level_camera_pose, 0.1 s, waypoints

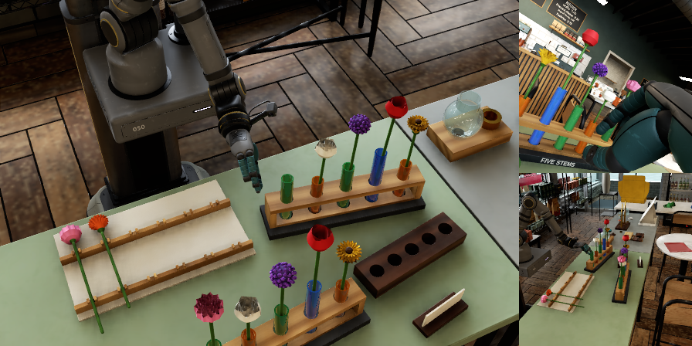R -5 932 779, 32 71 -62, -10 -63 -77, 8, tips 13 25 104, 13 54 105, 5 37 62. Base. Camera 1102, 0 75 66, 100 0 0
R499733445532571438490437423008t500500500i500500500m500500500 B500500500

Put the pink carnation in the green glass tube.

R477739437529575441535434434008i500499500m500500499 B500499500
